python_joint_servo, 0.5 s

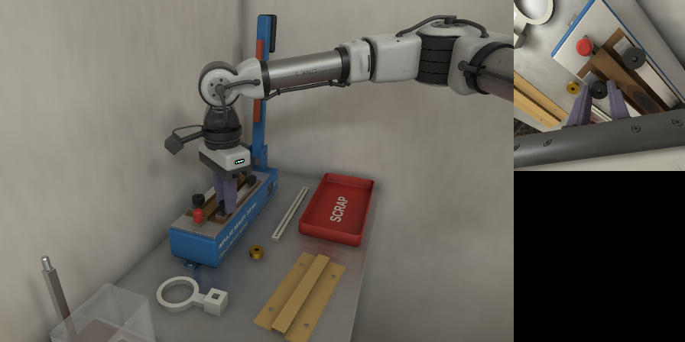R joints 41 97 -98 93 -84 83 -27, 781 50 95, 0 -1 -100, 98 -20 0, 24. Torso joints 687. Base. Camera 345 406 428, 64 -64 -43, -71 -71 0
arm.servo_j([0.709, 1.687, -1.704, 1.631, -1.466, 1.442, -0.464])
arm.gripper.move(0.024)
torso.move(0.687)
base.move(0.000, 0.000, 0.000)

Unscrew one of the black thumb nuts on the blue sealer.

arm.servo_j([0.708, 1.658, -1.675, 1.626, -1.488, 1.465, -1.677])
arm.gripper.move(0.014)
